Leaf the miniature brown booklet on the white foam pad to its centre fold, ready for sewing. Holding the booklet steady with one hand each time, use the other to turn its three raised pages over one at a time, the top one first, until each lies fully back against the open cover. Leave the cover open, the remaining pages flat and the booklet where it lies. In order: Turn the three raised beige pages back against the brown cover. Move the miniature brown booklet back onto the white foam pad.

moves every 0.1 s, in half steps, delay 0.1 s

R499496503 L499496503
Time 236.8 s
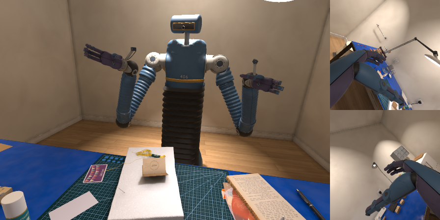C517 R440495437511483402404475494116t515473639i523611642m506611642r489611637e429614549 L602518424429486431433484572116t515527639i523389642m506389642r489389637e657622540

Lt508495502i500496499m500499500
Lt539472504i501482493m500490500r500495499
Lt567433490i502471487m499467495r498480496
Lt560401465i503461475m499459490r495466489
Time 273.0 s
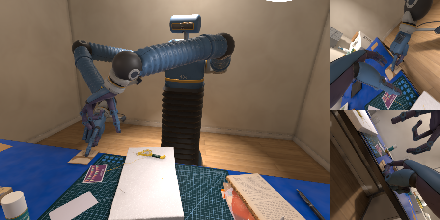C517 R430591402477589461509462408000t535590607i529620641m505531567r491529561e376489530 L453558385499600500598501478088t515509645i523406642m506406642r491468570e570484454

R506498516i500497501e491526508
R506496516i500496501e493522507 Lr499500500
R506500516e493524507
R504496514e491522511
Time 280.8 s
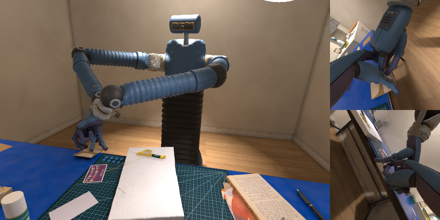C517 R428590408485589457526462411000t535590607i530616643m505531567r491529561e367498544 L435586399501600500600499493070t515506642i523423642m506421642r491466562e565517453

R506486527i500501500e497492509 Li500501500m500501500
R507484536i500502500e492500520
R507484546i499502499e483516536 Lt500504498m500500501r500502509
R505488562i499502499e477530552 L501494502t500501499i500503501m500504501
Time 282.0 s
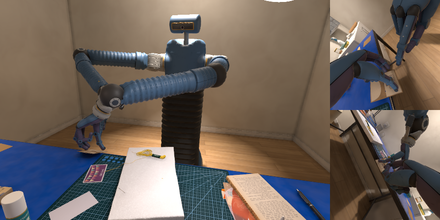C517 R429586428485589457526462411000t535590607i529618642m505531567r491529561e360499562 L435585399501600500600499493048t515497643i523434642m506434642r491468570e565516453

Lt500495500i500505500m500505500
Lt500495501i500505500m500505500
R501496502 Lt500495500i500505500m500505500
Lt500495500i500505500m500505500
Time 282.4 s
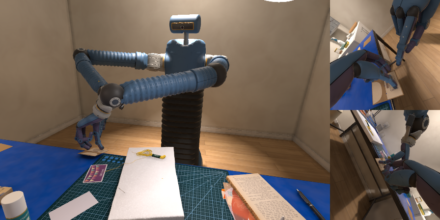C517 R429586428485589457527462411000t535590607i529618642m505531567r491529561e360499562 L435585399501600500600499493034t515490644i523441642m506441642r491468570e565516453

Lt500495500i500505500m500505500
Lt500495500i500505500m500505500
R503496501 L502494503t500494500i500493500m500493500
L501492502
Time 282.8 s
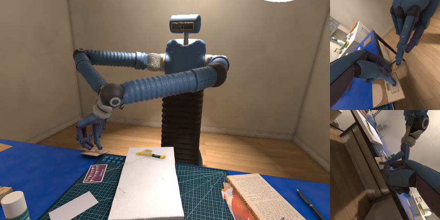C517 R429586428485589457527462411000t535590607i529618642m505531567r491529561e360499562 L435585399501600500600499494021t515483644i523447642m506448642r491468570e565516453

hold
L502490499
L502490499
L502490499
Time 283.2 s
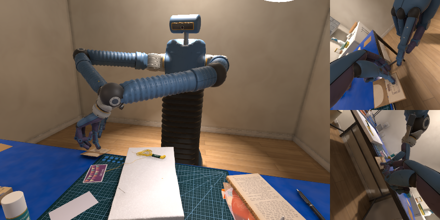C517 R429586428485589457527462411000t535590607i529618642m505531567r491529561e360499562 L435584398501600500600499493025t515478644i523439642m506439642r491468570e565516453

L503490501
L502488499
L502488499
L503488501
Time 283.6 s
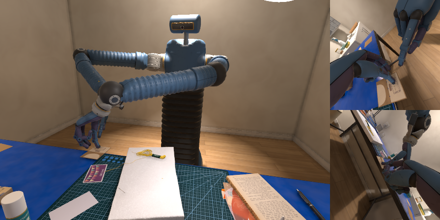C517 R429586428485589457527462411000t535590607i529618642m505531567r491529561e360499562 L435583398501600500600499493025t515478644i523438642m506439642r491468570e564515453

L503484501t500503500i500498500m500497500
L503480501t500506500i500494500m500494500
L503478501t500509500i500491500m500491500
L503478501t500511500i500490500m500490500
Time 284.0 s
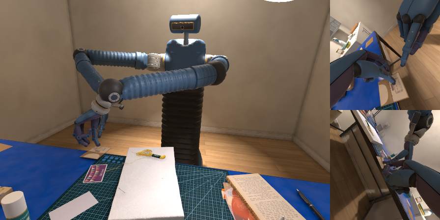C517 R429586428485589457527462411000t535590607i529618642m505531567r491529561e360499562 L435580398501600500600499493030t515481644i523436642m506436642r491468570e564514453

L501480502t500511499i500490500m500489500
L501484502t500511499i500490500m500489500
Lt500511498i500489500m500489500
L504492502t500511498i500489500m500490500
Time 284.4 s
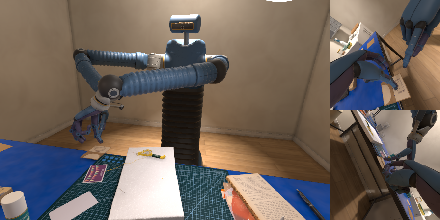C517 R429586428485589457527462411000t535590607i529618642m505531567r491529561e360499562 L435577397501600500600499493058t515495644i523422642m506422642r491468570e564512453

Lt500510498i500489500m500490500
Lt500510501i500492500m500492500
hold
Lt501504500i500497500
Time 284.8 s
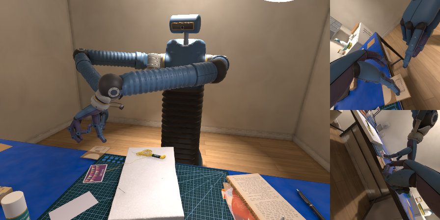C517 R429586428485589457527462411000t535590607i529618642m505531567r491529561e360499562 L435576397501600500600499493084t515508643i523408642m506409642r491468570e565512453

Lt528484502i501485498m500491501r500501503
Lt559451492i502468494m500468501r500501526
Lt564418469i502452483m499444492r496462564
Lt530404448i502457477m498437476r492394553
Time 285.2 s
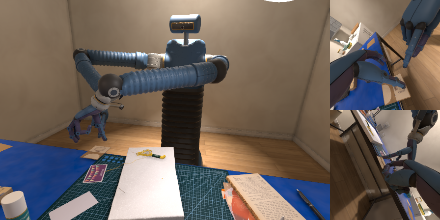C517 R429586428485589457527462411000t535590607i529618642m505531567r491529561e360499562 L435576397501600500600499493085t549491645i525389640m506393645r491471580e565512453

Lt491416449i501474482m498464482r492375508
Ri504511497 Lt471437464i501488490m499485486r496416475
Ri501502499 Lt488486493i501493493m499494494r500482489
Lt495502506i501502502m500513510r500505504
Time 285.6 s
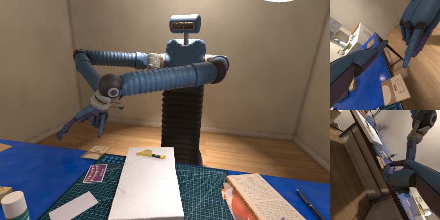C517 R429586428485589457526462411000t535590607i529618643m505531567r491529561e360500562 L435576398501600500600499493031t572385585i527345617m504333624r482345620e564512453

Lt493512515i502517515m500581527r502543522
Lt480516518i503527521m501631489r506604503
Lt472518513i502530519m501609431r508615447
Lt476515507r506572424
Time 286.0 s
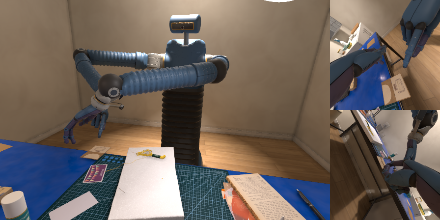C517 R429586428485589457527462411000t535590607i529618642m505531567r491529561e360499562 L435576397501600500600499493000t559395600i529360630m504422644r485402642e565512453

Lt488508502i500511506r502516447
Lt496505501m500500491
Lt498502501m500498493r500498493
L504496502501498502500t498501500r500498495
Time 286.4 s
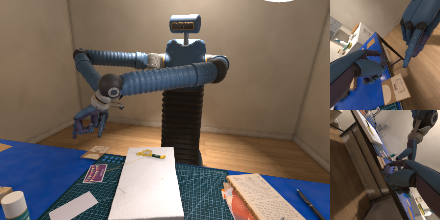C517 R429586428485589457527462411000t535590607i529618642m505531567r491529561e360499562 L435576397501600500600499493000t536409607i530381642m505471573r491473566e565512453

R498496501501498497500 L510496508501490504500
R493496500504494495500 L518496512502480506500
R487494502504492492500 L524492515502474511500
R482496502506492491500 L530490516503470512500
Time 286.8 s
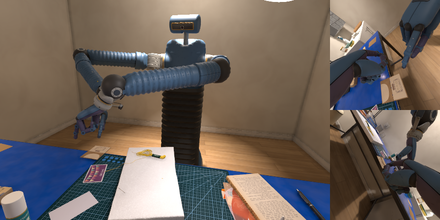C517 R428586428487590458528463411000t535590607i529618642m505531567r491529561e360499562 L437577398498600501600502501000t534410607i530381642m505469567r491471561e570510451

R478500503506492491500 L537490516503468512500e562460488
R476496499506492491500 L538488518504470514500e540408495
R478500500504494492500e499498506 L539488515505476511500e506358513
R479498497503494493500e498506501 L539488505503480508500e482362524
